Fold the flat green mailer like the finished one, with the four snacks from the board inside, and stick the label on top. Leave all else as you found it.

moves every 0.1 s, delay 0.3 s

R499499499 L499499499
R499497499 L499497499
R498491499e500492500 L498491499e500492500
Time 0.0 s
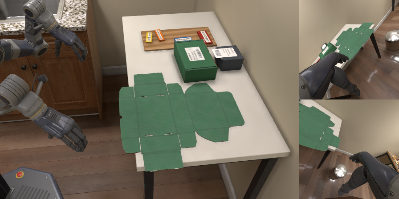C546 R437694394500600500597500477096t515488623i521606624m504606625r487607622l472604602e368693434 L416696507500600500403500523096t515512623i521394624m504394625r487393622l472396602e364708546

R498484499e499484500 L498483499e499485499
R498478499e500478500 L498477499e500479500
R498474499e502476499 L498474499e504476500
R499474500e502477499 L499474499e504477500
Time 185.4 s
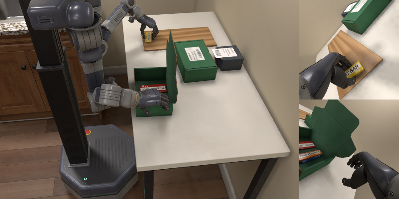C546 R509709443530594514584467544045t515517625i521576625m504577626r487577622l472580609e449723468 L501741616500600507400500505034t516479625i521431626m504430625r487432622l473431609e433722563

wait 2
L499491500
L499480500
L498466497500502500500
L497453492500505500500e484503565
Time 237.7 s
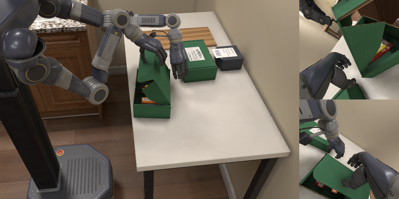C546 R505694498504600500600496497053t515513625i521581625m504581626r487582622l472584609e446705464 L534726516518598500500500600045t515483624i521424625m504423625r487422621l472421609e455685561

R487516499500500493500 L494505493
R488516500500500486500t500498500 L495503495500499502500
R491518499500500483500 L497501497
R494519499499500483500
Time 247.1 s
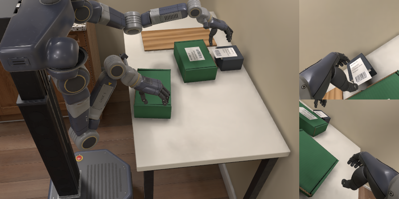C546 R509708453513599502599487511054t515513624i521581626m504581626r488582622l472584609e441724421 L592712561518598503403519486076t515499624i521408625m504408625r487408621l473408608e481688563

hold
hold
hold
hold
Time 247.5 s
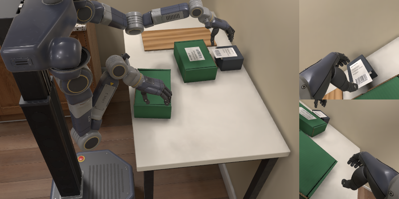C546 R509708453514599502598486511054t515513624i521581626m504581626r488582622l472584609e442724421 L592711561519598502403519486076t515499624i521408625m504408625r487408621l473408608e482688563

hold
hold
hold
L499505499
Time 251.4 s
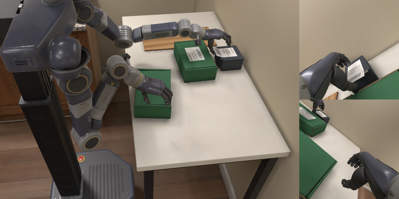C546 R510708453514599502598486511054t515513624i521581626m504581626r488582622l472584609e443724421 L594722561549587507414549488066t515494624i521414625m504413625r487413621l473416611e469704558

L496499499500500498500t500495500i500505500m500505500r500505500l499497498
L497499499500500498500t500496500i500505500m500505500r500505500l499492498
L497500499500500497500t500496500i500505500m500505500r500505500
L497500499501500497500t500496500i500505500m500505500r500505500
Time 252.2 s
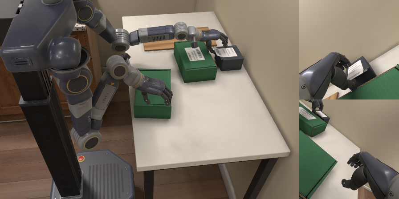C546 R510708453514599502598486511054t515513624i521581626m504581626r488582622l472584609e443724421 L592722561555583508418556488043t515484624i521427625m504426625r487426621l472410609e465708556

L497500499500500497500t500496500i500504500m500505500r500505500
L497500499501500497500t500496500i500504500m500505500r500505500
L497499499t500496500i500504500m500505500r500505500
L497500499500500499500t500496500i500504500m500505500r500505500
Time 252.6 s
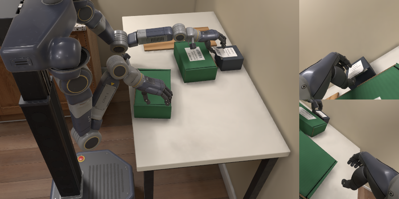C546 R510708453514599502598486511054t515513624i521581626m504581626r488582622l472584609e443724421 L591722561558581508420559488033t515480624i521432625m504432625r487432621l472410609e463709555

L497501499t500495500i500504500m500505500r500505500
L496501499t500495500i500504500m500505500r500505500
L496501499t500495500i500505500m500505500r500505500
L497501499t500496500i500505500m500505500r500505500
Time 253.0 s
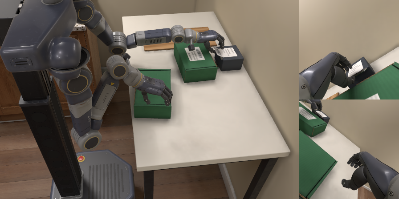C546 R510708453514599502598486511054t515513624i521581626m504581626r488582622l472584609e443724421 L590722561561579509422561489023t515475624i521437625m504438625r487438621l472410609e461711554

L497501499t500496500i500505500m500505500r500505500
L497501499t500495500i500505500m500505500r500505500
Lt500495500i500505500
Lt500495500i500504500
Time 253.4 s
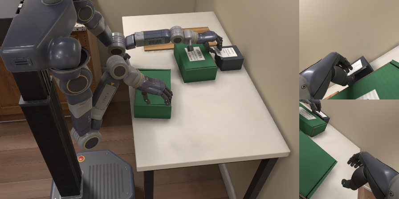C546 R510708453514599502598486511054t515513624i521581626m504581626r488582622l472584609e443724421 L589723560561579509422561489011t515469625i521442625m504445625r487444622l472410609e460712554

Lt500495500i500503500
Lt500495500
L499500500t500494499
L499500500t500492497i500506498m500503498r500504500
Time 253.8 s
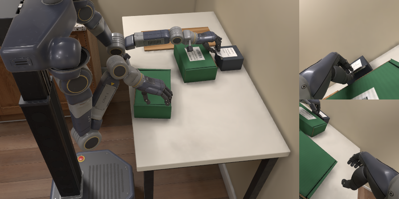C546 R510708453514599502598486511054t515513624i521581626m504581626r488582622l472584609e443724421 L589724560561579509422561489001t515464625i521448626m504449626r488449622l472410609e460712554

Lt502480491i499513494m501507496l501501500
Lt504468484i498519491m501511494r501504498
Lt504465482i498519491r501505497l501502500
Lt504467483l500502501
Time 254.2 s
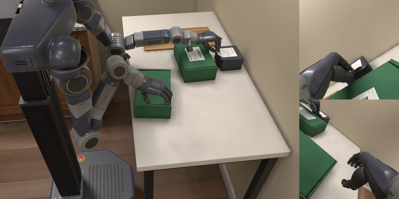C546 R510708453514599502598486511054t515513624i521581626m504581626r488582622l472584609e443724421 L588723560561579509422561489000t515462625i521448626m504448626r487450622l472410609e460712554

L499496500i498519491l500502501
L500491500e503496505
L502485500i499520490l501500500
L503480500m502510495r500501500
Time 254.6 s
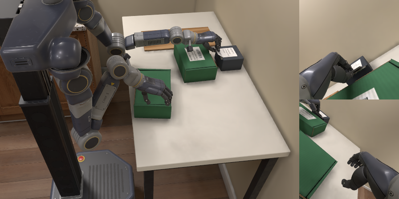C546 R510708453514599502598486511054t515513624i521581626m504581626r488582622l472584609e443724421 L589723560561579509422562489000t515460624i520450625m503450625r487451622l473412609e460712554

L504474499t504471485
L504471499500500501500
L503467500m499511494r500501500l500499500
L499465499
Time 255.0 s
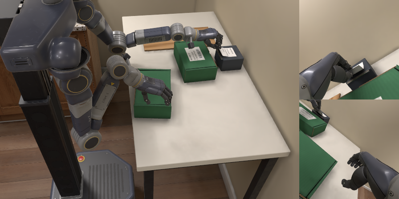C546 R510708453514599502598486511054t515513624i521581626m504581626r488582622l472584609e443724421 L590718561561579509422561489000t516459623i521450626m504449625r488455620l472412610e462710556

L492463497500501499500
L483463494499504499500r501502499
L471473483499513498500e484499518
L462485471498522497500
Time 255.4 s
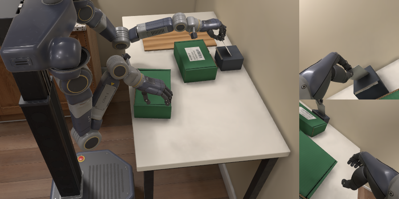C546 R510708453514599502598486511054t515513624i521581626m504581626r488582622l472584609e442724421 L591704560560580509421561489000t515459623i520450626m507449626r488456620l472412610e466706559

L457495466497527498500m498512493
L456498463497529498500
L457500462497529497500
L458500462497529497500
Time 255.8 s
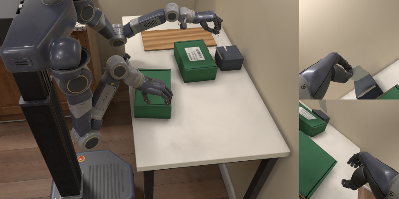C546 R510708453514599502598486511054t515513624i521581626m504581626r488582622l472584609e443724421 L580693553563578496422563502000t515459623i520450626m507449626r489457619l472412610e459706565

L458500462497530498500
L457499462497530498500
L457500462496530498500
L458502462496530498500
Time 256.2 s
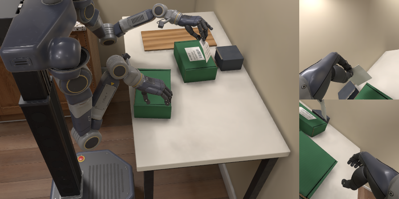C546 R510708453514599502598486511054t515513624i521581626m504581626r488582622l472584609e443724421 L561692536558575467432566532000t515459623i520450626m506449625r489457619l472412610e447708569

L459503462497529498500e502501496
L459503461497529498500e505500498
L459503461497529498500e509500497
L459504460497530498500e512500496
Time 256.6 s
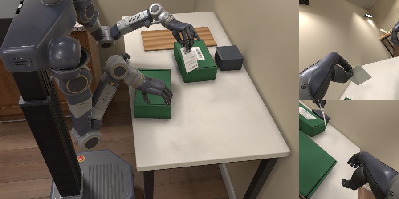C546 R510708453514599502598486511054t515513624i521581626m504581626r488582622l472584609e443724421 L542692518540571441455570555000t515459623i520450626m506449625r489457619l472412610e445711566

L460503460497530498500e514499495
L461503462497528498500t506471485m499513493r500499500e516498494
L468502468498523499500
L477501477498516499500
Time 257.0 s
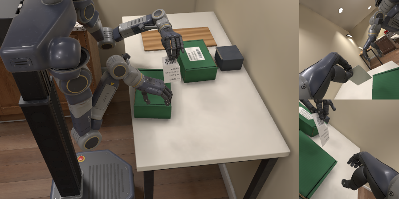C546 R510708453514599501598486511054t515513624i521581626m504581626r488582622l472584609e443724421 L523693501513567427485574565000t515459623i520450626m506449625r489457619l472412610e447711565

L487501488499508499500m501510494
L495500497500503500500
L499499500
hold
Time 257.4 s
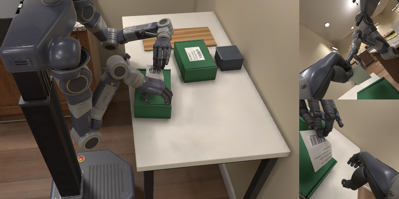C546 R510708453514599502598486511054t515513624i521581626m504581626r488582622l472584609e443724421 L509694487489564424509577564000t516459624i520450626m503450625r489457619l472412610e453710562

L499501500t504476488i499519491m502507496r499499501
L499507503t503482492i499516493m502506497r499498501
L499513506
L499517511t502481492m501507496r500500501
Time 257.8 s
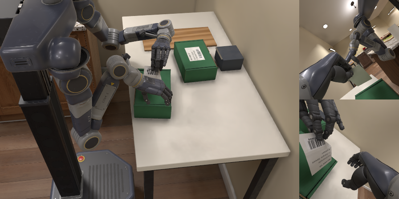C546 R510708453514599502598486511054t515513624i521581626m504581626r488582622l472584609e443724421 L508694486486564425511577563000t516458623i520449626m503450625r489457619l472412610e454710562

R499500501 L500518515
R496502507500501501500 L500518517e493501503
R492504516500503502500 L500517518e493500504
R488506526500505503500 L500516518e494500502
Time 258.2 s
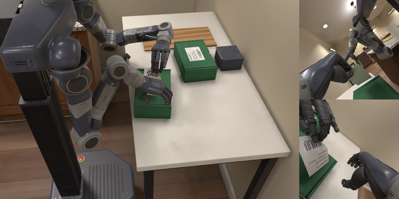C546 R510708453514599502598486511054t515513624i521581626m504581626r488582622l472584609e443724421 L508700489487564424511577563000t516459623i520449626m504450625r488455620l472412610e451712561

R486508533500506504500 L499517517e495500501
R485510536500506505500 L499518517e496500502
R486511536500505505500 L500518516
R488513536500504506500 L500519513
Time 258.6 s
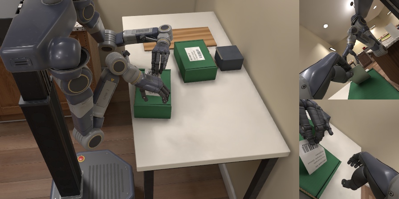C546 R507710460511599501599489506054t515513624i521581626m504581626r488582622l472584609e445724422 L508707497487564424511577563000t516459624i520449626m504450625r488456621l472412610e448712562

R491514534500503507500e508497521 L500519511
R494513527501502506500e503498518 L499516508t501482492i500517492r500500499
R496511518501500505500e502499510 L499512505
R498510509 L499506501
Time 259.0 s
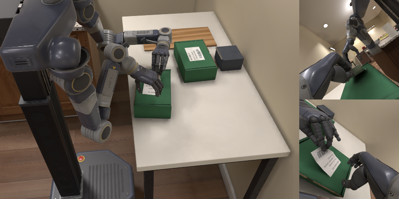C546 R501715476503600500600497498054t515513624i521581626m504581626r488582622l472584609e452723429 L508716504487564424511577563000t516459624i520449626m504450625r488456621l472412610e447712562

R499510503501500502500 L499502499t502480491i500518492m501508496r500502499
R499510500500500502500 Lt502476489i500519491
R499509499500500502500 Lt503473487i499520490m501509495r501504498
R499506499 Lt502471486
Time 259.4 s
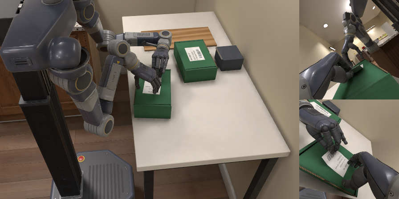C546 R499720485496600500600504497054t515513624i521581626m504581626r488582622l472584609e453722434 L508721507487564424511577563000t516459624i519450625m504450625r488454621l472412610e446713562

hold
hold
hold
Ri500501500 Lt501485494i498510496m501504498r500502499
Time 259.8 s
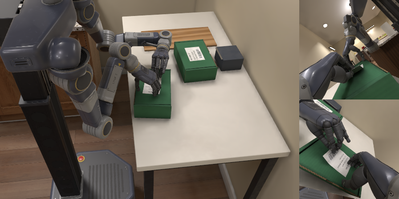C546 R499724485494600500600506497053t515513624i521581625m504581625r488582622l472584609e452723433 L508721507487564424511577563000t516460624i522450625m503450625r488455621l472412610e446713562

Lt500501500i500501500m500501500r500501500l500499500
Lt500502500i500499500m500499500r500498500
Rm500501500 Lt500503500i501497500m500497500r500497500l500497499
Lt500503500i501493501m500496500r500497500l500496499
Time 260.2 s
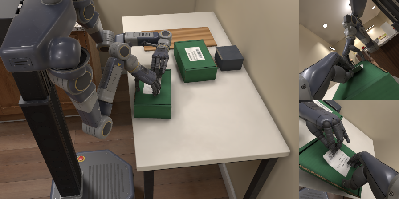C546 R499724485494600501600506496053t515513624i521581625m504581625r488582622l472584609e452723433 L508721507487564424511577563000t516460624i522450625m503450625r488455621l472412610e446713562

Lt500507500i501487500m500489500r499487502l500493497
Ri500502500 Lt499514500i500482500m500488500r499484501l501494497
Rm501501500 Lt499515499i499486499m500488500r499485500
Lt499513499i499492499r500491500l501497499
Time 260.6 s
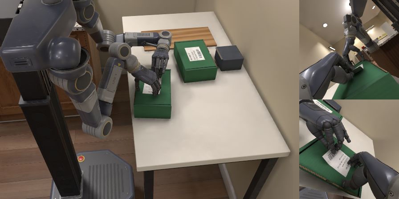C546 R499724485494600501600506496053t515513624i521581625m504581625r488582622l472584609e452723433 L508722507487564425511577563000t516464624i522450626m503447625r488452621l472409609e446713562

Lt499511500i499498500r500495500l500498499
Lt499511501r501497500
Rm500501501 Ll500501500
Ri500501501 L500501502r500499500l500503501
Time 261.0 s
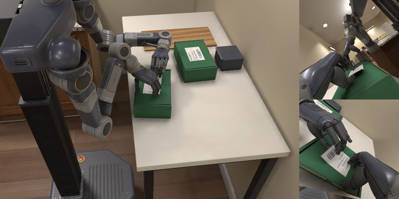C546 R499724485494600501600506497054t515513624i521582625m505582625r488582622l472584609e452723432 L508721506486564424511577563026t516474623i521432626m503434625r487436621l472406607e446713562

Rm499500501 Lt499510502l500504502
L500500504501499500500t499511502m501500500l500505502
L500498507502497500500l501506501
Ri499501500 L499496513503495499500t499511502l501507501
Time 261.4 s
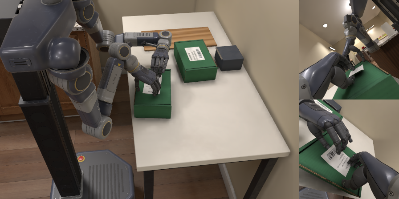C546 R499724485494600501600506497054t515513624i521582625m505582625r488582622l472584609e452723432 L508721506486564424511577563028t515475623i521432626m503433625r488433621l472407607e446713562

L499494519504495499500l500503500
L499494523504496500500l499504500
Rm500500499 L499496524l500507500
L500500520t500502500l500506500e501493510
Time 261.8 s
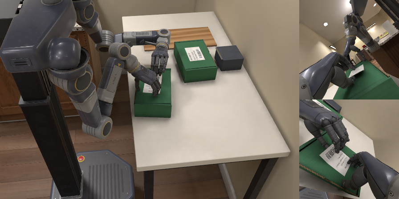C546 R499724485494600501600506497054t515513624i522582626m504582626r488582622l472584609e452723433 L508720509490566425509575565030t515478624i521432626m504433625r487433622l473414609e444713562

Ri500500499 L500504514t500499500l500507500
R499502500i500499499 L500507509t500498500l500508500
R499502505 L499508504t500499500l500507500
R499501511 L499507501
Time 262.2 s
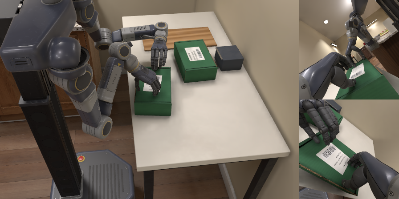C546 R499724486494600501600506497054t515513624i521582626m504581625r488582622l472584609e452723432 L508719519492568427506573568036t514484625i521432626m504433625r487433622l472421609e443711566

R499501517
R499501521i500499501 Lt501507501
R499501523 Lt500509501
R499501523i501499501
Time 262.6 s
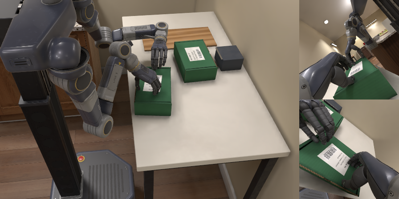C546 R499724488494600500600506496054t515513624i520582625m504581625r488582622l472584609e453722434 L508721522493568427506573568026t514473624i521432626m504433625r487433622l472429609e443711566

R499502522 Lt500510501
R499502521 Lt499511502
R499502521 Lt499512502
R499502519i502499500 Lt499513502
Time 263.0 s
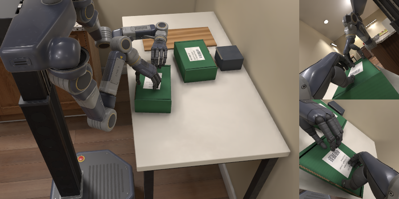C546 R499724497494600500600506496054t515513624i520583625m504582625r488582622l472584609e456720441 L508721522492568427506573568025t515473624i521432626m504433625r487433622l472429609e443711566

R499502514i502500500
R499496509 L500497498t499514502
R499486504i501501500 L500487498
R500482500i499501500 L499484499t499513501
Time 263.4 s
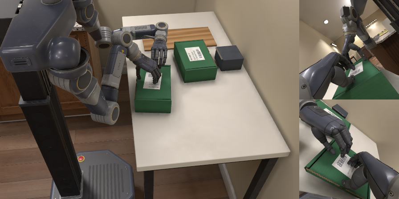C546 R499724506494600500600506496053t515513624i521580625m504582625r488582622l472584609e459718447 L508721522492568427507573568025t515473624i521432626m504433625r487433622l472429609e443711566

Ri499501500 Lt500502500
L498497498t501490499
Lt501488499
L499499498
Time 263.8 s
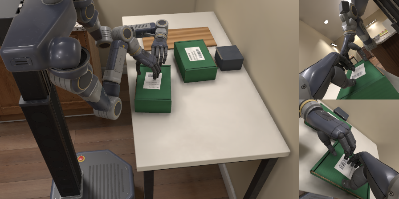C546 R499719509493600500600507497053t515513624i522580625m504581625r488582622l472584609e461716451 L508717522492568427506573568038t514486626i521432626m504433625r487433622l472429609e443710567

Lt500496499
L500498500t500502500i500496500m500495501r500495500l500496500
R499499499 L500492506t500512500i500487500m500487501r500489500l500488500
R499499500 L499484515t500516500i500484500m500484500r501488500l501487500
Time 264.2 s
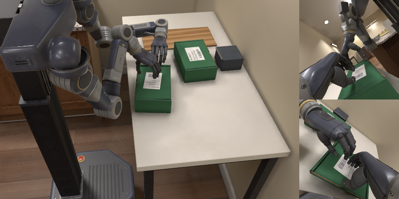C546 R499719509493600500600507497053t515513624i521581625m504581625r488582622l472584609e461716451 L508717522492568427506573568028t515476625i521432626m504433625r487433622l472429609e443710567

R499500504500498500500 L498477526501495500500r500488500e494487519
R499501508500495500500 L496473533503490500500r500492500l501495500e484485524
R499502513500493499500 L492476536505482501500l500497500e472493514
R499505514500493499500 L490482534506476502500e464503501
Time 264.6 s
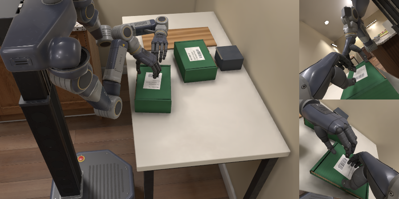C546 R499719509493600500600507497053t515513624i521581625m504581625r488582622l472584609e461715451 L508713525492568427506573568048t515484625i521421626m504421626r487423622l472419610e444709569

R499509508 L488486531507473502500e463507494
R500511502501498500500 L489487530508472503500e465506491
R500509499 L489487530507472503500e472508487
R500506499 L490487529507474502500e478508486
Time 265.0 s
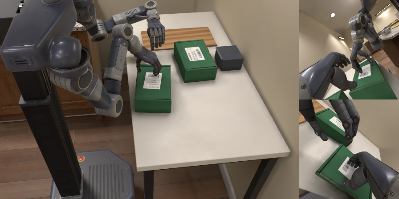C546 R500720514494600499600506506053t515513624i521581625m504581625r488582622l472584609e462715452 L506704541509573432487568572060t515491624i521416626m504416625r487415622l473414610e432706574

R499504499 L492490523506479502500
L494493517504485501500
Ri500501500 L497496509502492500500
hold
